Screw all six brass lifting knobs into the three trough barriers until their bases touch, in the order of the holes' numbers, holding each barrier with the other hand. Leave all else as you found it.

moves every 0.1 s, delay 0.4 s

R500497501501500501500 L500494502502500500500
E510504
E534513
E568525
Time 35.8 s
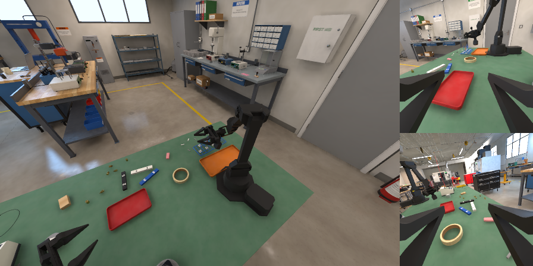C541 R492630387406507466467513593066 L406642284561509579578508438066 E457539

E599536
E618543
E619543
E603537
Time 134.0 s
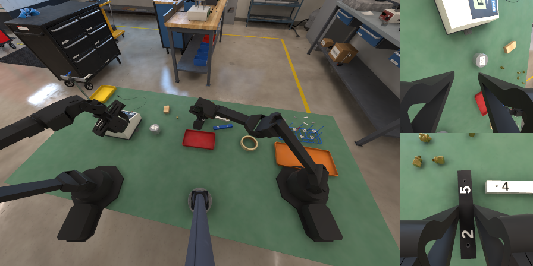C555 R504657394515590541596498471019 L413622345516595528545468583036 E500555

R519468426501567504500
R511470423501566504500
R503471422501564505500
R493474423500564505500
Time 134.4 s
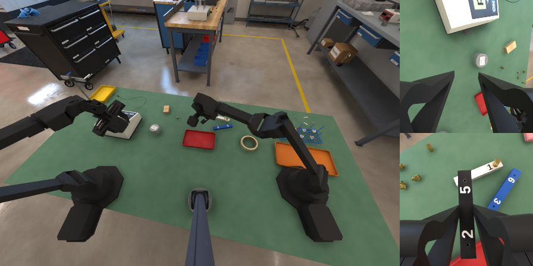C555 R511647382530590531569501428019 L413622345516595528545468583036 E500555

R484477425500563506500
R475480428500564506500
R468482432500565507500
R460482437500566507500
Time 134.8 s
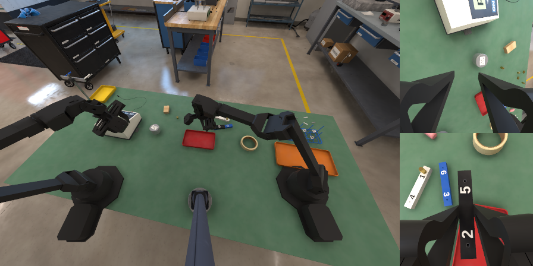C555 R517643359542591502499503400019 L413622345516595528545468583036 E500555

R455483444499567507500
R451484452499569507500
R449486462500570508500
R450488473500570508500
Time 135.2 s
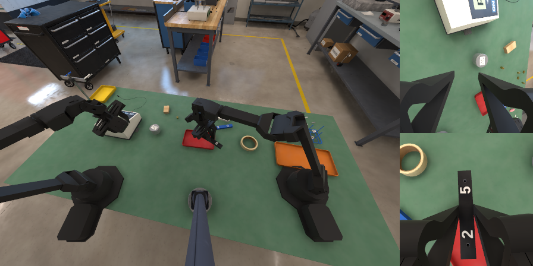C555 R511642337532592475432504427019 L413622345516595528545468583036 E500555

R453489484501571508500
R459491497501571507500
R466492507502570507500
R475494515502567507500
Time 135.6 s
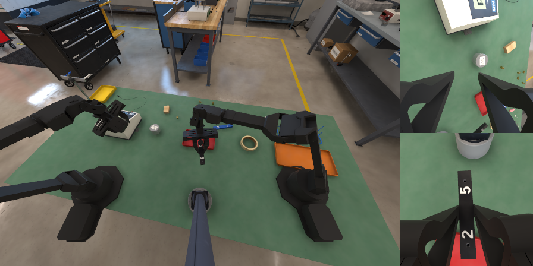C555 R498643321504592462400503497019 L413622345516595528545468583036 E500555

R482495520503564507500
R489497521503557507500
R494502519503548507500
R498514514503534506500
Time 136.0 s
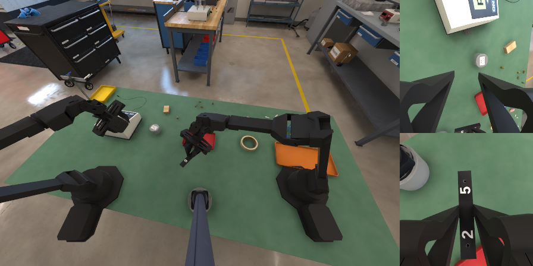C555 R485646318474593473430501571019 L413622345516595528545468583036 E500555

R499524509502521504500
R499525504
R499525500
R498516498500501501500
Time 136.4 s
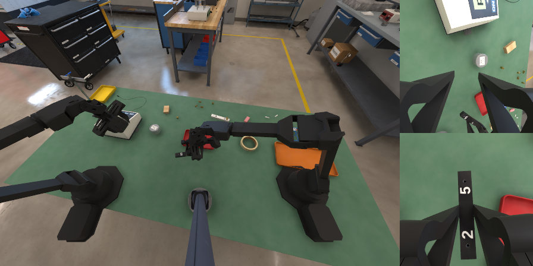C555 R482651325462592498492499600019 L413622345516595528545468583036 E500555

R497508497
hold
R496498497
hold
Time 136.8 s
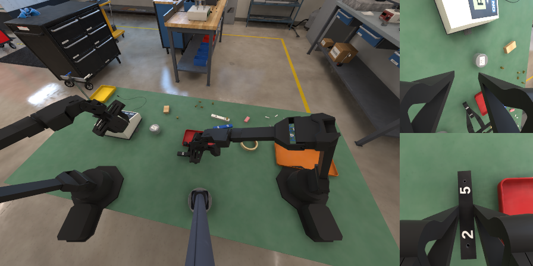C555 R483661328460592506510498599019 L413622345516595528545468583036 E500555

hold
R498498497500500501517
hold
hold
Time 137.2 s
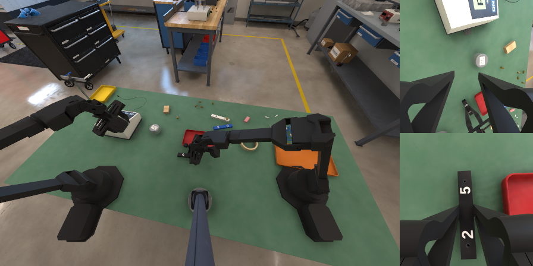C555 R482663328460591506510498599019 L413622346516595528545468583036 E500555

hold
hold
hold
hold
hold
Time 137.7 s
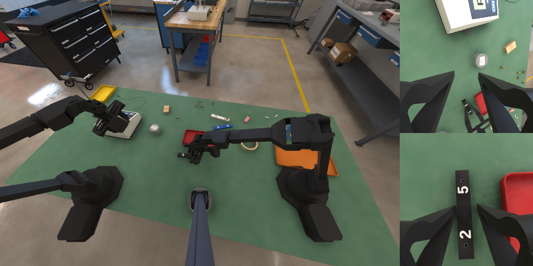C555 R483664329460591507511497599036 L413622346516595528545468583036 E500555

R497483496500500502500 L507493509502495497500
R499469500501500503500 L514494517501490495500
R505455506502499503500 L525494530499481492500
R511442514504499503500 L535494541497474490500
R522440528506498503500 L542496550496467488500
R533445541508497501500 L547500555495464487500
R543451550509496499500 L551507556495463486500
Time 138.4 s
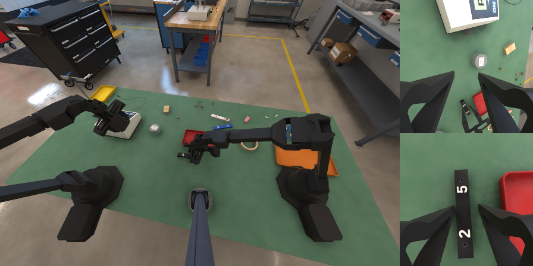C555 R483663329461592507511498599036 L413622347516595528541468586036 E500555

R549455552510496498500 L553513554495463486497
R554458550511495497500 L553519552495464486500
R558461547511494497500 L552523550495465487500
R562463543511494496500 L551527548495465487500
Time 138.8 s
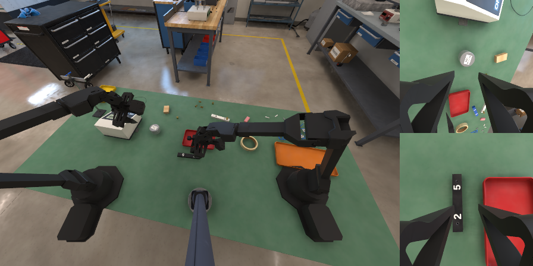C555 R489651333461592509508494600036 L424623360517595527505471596036 E500555

R565465541510494495500 L549530545495465487500
R568467536510494494500 L546531540495467488500
R570469531509494494500 L543530535495470488500
R570471526509494493500 L536524528497476490500
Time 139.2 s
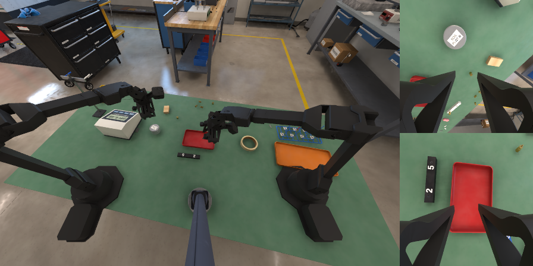C555 R505642349466593516501484599036 L439630375518595527461482590033 E500555

R567474521508495493500 L528516522499482492500
R556478514507496494500 L519506515500490495500
R542481509505497496500
R525485505
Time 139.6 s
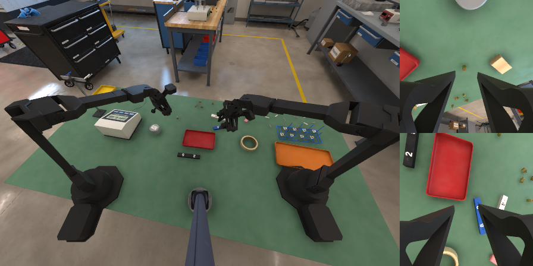C555 R526635360472594522491475596036 L452643387518595526428495569033 E500555

R513488503
hold
hold
L504496505502499497497
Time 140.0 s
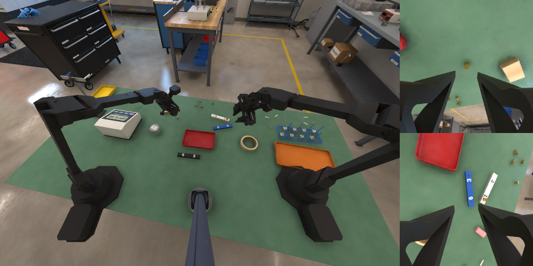C555 R545631366479594526484471594036 L458650392519595525418501557033 E500555

R501490501 L502503507501498497492
L503510510
L503515511502498497496
L505514513
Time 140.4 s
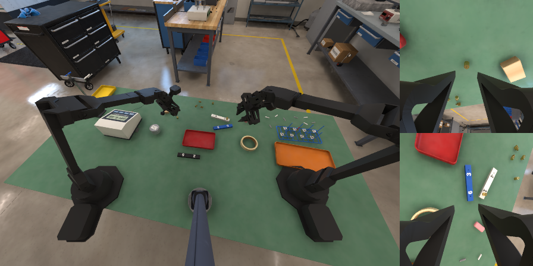C555 R547630366480594526482471594036 L458650392519595525418501557033 E500555

L507510514503499497500
L506506512
L506499512
hold
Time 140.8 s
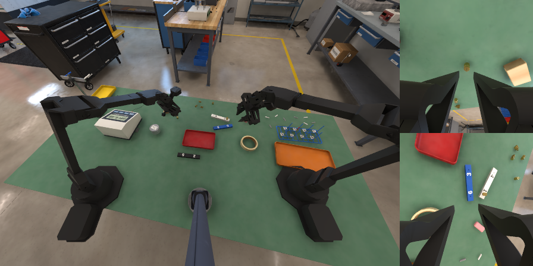C555 R548630366480594526482471594036 L459654393520595525417503556021 E500555

L504492509
L503490508
hold
hold
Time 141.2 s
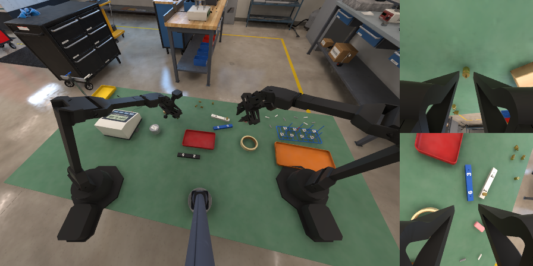C555 R548630366480594526482471594036 L460660395520595526417503555021 E500555

L504491507503500498500
L506492506
L507493506
L507493506
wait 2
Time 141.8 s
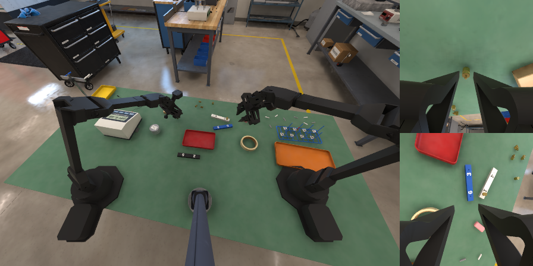C555 R548630366480594526482471594036 L460660396521594526417503555021 E500555

hold
L507490505503501498479
hold
hold
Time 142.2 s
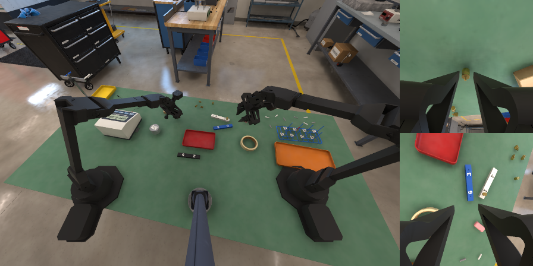C555 R548630366480594526482471594036 L460661396520594526417503555021 E500555

hold
hold
hold
R494490502500496503500 L506476504504501497500
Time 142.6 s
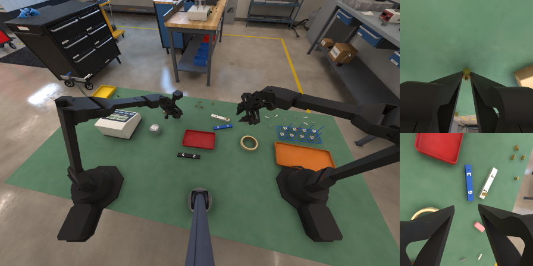C555 R548630366480594526482471594036 L460661396520594526417503555011 E500555

R487491502498491503497 L506463503505502497500
R477489500495483505500 L506452499507508500500
R468487498492476508500 L508444495511516503500
R460484495491470511500 L513440492518529508500
R455481494491466515500 L519439490524541513500
R453478494493465518500 L522439487529550517500
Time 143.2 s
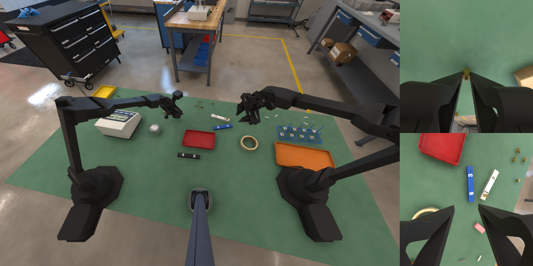C555 R547630365478595524479472594033 L460661396520594526417503555011 E500555

R453474494495465521496 L523440485531554520500
R454470494497465524500 L524440484533555522500
R456466495499466526500 L524440483533554523500
R459463496502467528500 L525439481534553525500
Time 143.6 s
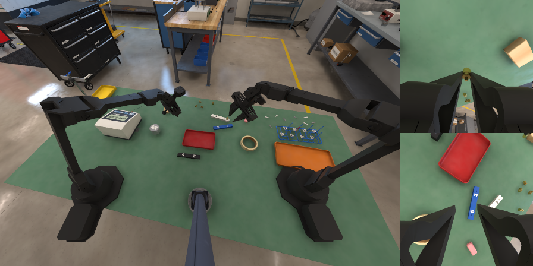C555 R536628363467594505451479585033 L462649394519593533435488575011 E500555

R462461497504469530500 L526437479535553526500
R466459497505470532500 L526437477536552526500
R469457498507472534497 L526436475537551527500
R472454499508473536500 L525436473538549528500
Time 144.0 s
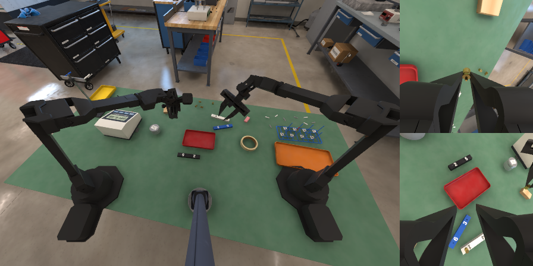C555 R522623360450584482427469561029 L469635389521585548495452587011 E500555

R474452501510475537500 L524435470539547528500
R478452502511477538500 L523435467540546529500
R482452503513479539500 L521434464541544529500
R486452503514480540500 L519434462543542529500
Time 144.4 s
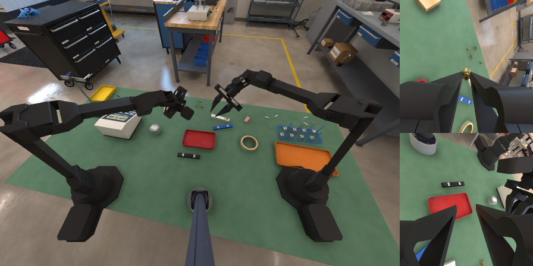C555 R511614358435567464424443531029 L477621382529573562558435550011 E500555

R490451504515482541500 L516434459544540529500
R493452506515484542500 L515436458545538528500
R496453506515486542500 L513439458544535526500
R495456502514488539500 L509448464537527520500
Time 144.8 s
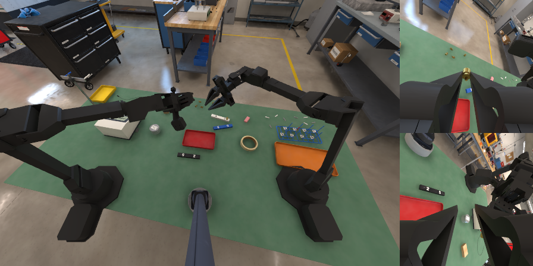C555 R504602357426544450447415505026 L484606373541558571588455486011 E500555

R494461496513491534500 L504458472528519514500
R490468490510494525500 L500470482517511507500
R486475486506496517500
R487478482504498510500
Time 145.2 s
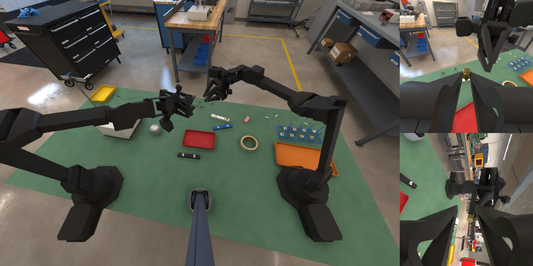C555 R500591358423519439488402484026 L490590361555541573578505438011 E500555

R490479482503499507500 L498485496503502498500
R496480487
hold
R503479492
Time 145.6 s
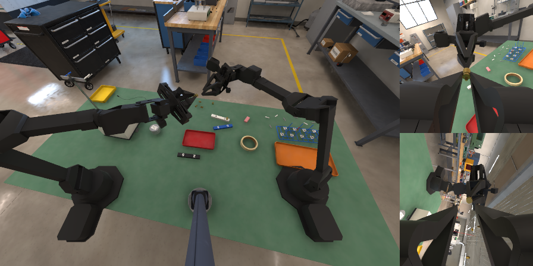C555 R498584358424504435517405474026 L491583354562533571565530430011 E500555

hold
R503479492503499504500
R503478490503498504500
R504476487504497505500
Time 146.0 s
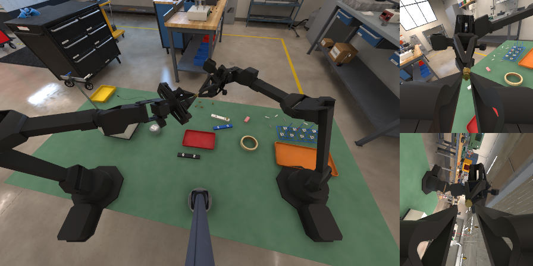C555 R495584355424502434520405474026 L491583354562533571564531430011 E500555

R502476484503497505500
R500475482503497505500
R498476482
R497478485
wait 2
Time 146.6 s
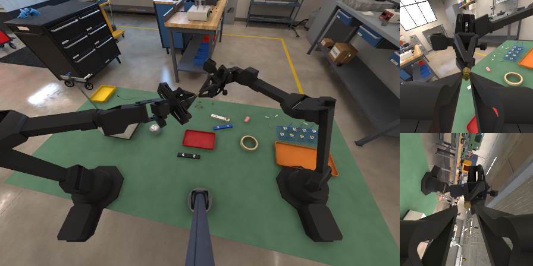C555 R495583354425502433521406475026 L491583354562533571564531430011 E500555

hold
hold
R502481493504500503500
R502483494
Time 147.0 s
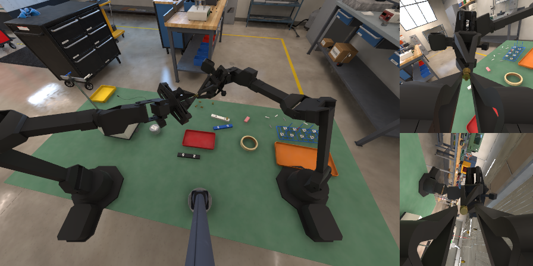C555 R494582351427501432522406475026 L491583354562533571564531430011 E500555

R502484494
R502484494504501502500
hold
R502483494504500503500
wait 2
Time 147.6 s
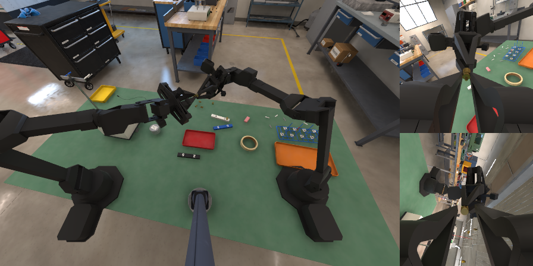C555 R494583351426502432521406474026 L491583354562533571564531430011 E500555

R503481493504500504474
hold
hold
R503481493
R503481493503499503500
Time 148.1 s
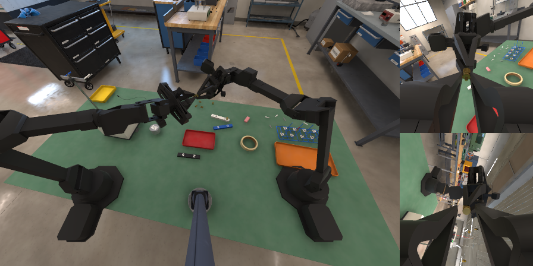C555 R493583351426503433520406474026 L491583354562533571564531430011 E500555

hold
hold
hold
L497485497502501497515
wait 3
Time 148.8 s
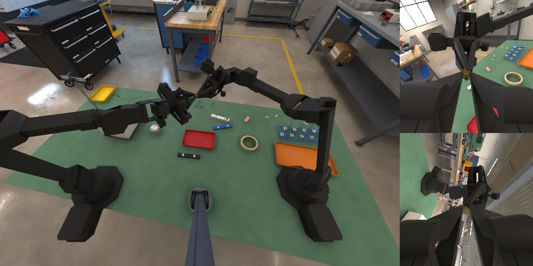C555 R493583351426503433520406473011 L491583354562533571564531430011 E500555

hold
hold
R506486502502500503500 L493486494
R511489509 L488485490501500498500
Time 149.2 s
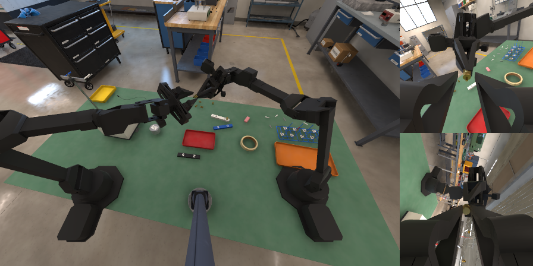C555 R493583351426503433520406473011 L491583354562533571564531430026 E500555

R517490513507501503500 L481487483499499498500
R522492514514503504500 L475492479496498498503
R518502508525504505500 L470507483489495498500
R513510499534503505500 L468524492481492499500
R509516493541501505500 L468546498471487500500
R509522492545498504500 L469561500464484501504
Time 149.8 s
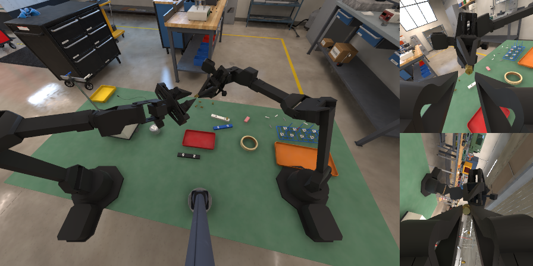C555 R495583352426504432521406472011 L489583353562533571564531430026 E500555

R512525493548495503500 L469568496460481500500
R516526494548492502500 L470570489457479499500
R521525496548489501500 L471569482455476498500
R525523498547487500500 L471565476453474496505
